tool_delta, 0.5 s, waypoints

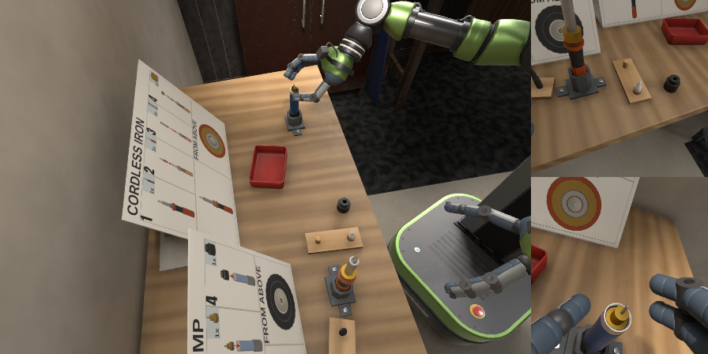R 29 535 628, -85 52 6, -19 -42 89, 45, tips 0 -31 145, 12 31 147, -12 30 147. L 274 515 179, -79 57 23, 28 0 96, 126, tips 0 75 145, 12 -74 147, -12 -74 147. Camera 682, -7 84 54, 100 9 0

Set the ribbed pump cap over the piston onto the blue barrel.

R527473472507486501501t500499500i500500500m500501500
